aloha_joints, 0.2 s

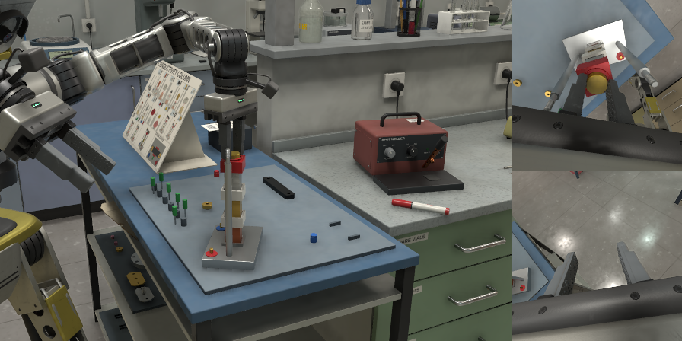R joints 122 73 -94 129 -105 70 51, 459 -243 343, 77 14 -62, 18 -98 0, 55. L joints 117 43 -107 95 -71 90 33, 463 204 235, 1 0 -100, -28 -96 0, 28. Torso joints 433. Base. Camera 903 -836 607, -33 88 -34, 94 35 0
[2.038, 0.746, -1.866, 1.657, -1.238, 1.570, 0.576, 0.25, 2.128, 1.270, -1.633, 2.255, -1.824, 1.223, 0.892, 0.50, 0.433, 0.000, 0.000, 0.000]

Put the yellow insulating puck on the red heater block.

[2.036, 0.752, -1.864, 1.658, -1.235, 1.566, 0.573, 0.35, 2.128, 1.270, -1.633, 2.255, -1.824, 1.224, 0.892, 0.50, 0.433, 0.000, 0.000, 0.000]
